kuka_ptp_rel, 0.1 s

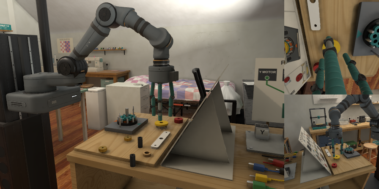R joints -22 17 37 88 -18 65 35, 616 93 68, 0 0 -100, -75 -67 0, 65. Torso joints 729. Base. Camera 891 -716 330, -40 90 -20, 92 40 -2

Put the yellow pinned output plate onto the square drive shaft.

GRIP(65.1)
